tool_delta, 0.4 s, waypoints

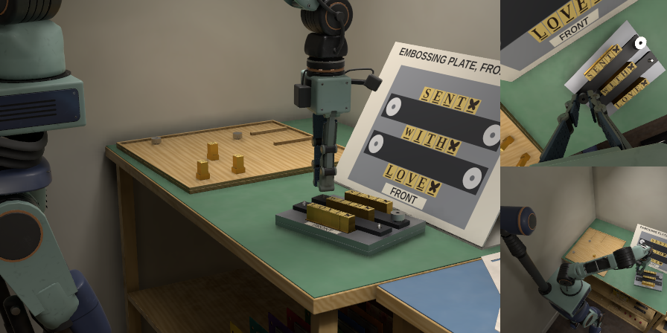R 121 429 1385, -1 100 0, 23 0 -97, 20. Base. Camera 498, 0 28 96, 100 2 0

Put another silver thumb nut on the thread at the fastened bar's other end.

R500501509500500500480 B500500500
